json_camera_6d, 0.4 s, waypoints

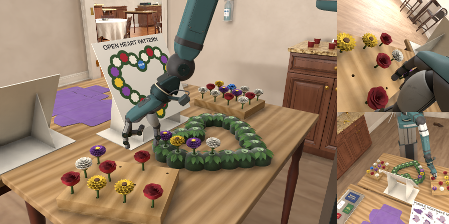R -75 87 802, 1 93 38, -98 7 -16, 42, tips 15 8 124, 15 86 126, 6 44 74. Camera 506, -1 -93 -38
{"arm": {"position": [-0.075, 0.087, 0.802], "rotation": [0.173, 0.369, -0.913, -0.985, 0.075, -0.156], "gripper": 0.042, "thumb": [0.015, 0.008, 0.124], "index": [0.015, 0.086, 0.126], "middle": [0.006, 0.044, 0.074]}}

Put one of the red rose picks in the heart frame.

{"arm": {"position": [-0.075, 0.118, 0.815], "rotation": [0.173, 0.370, -0.913, -0.985, 0.067, -0.159], "gripper": 0.034, "thumb": [0.015, 0.014, 0.124], "index": [0.015, 0.081, 0.126], "middle": [0.007, 0.044, 0.074]}}
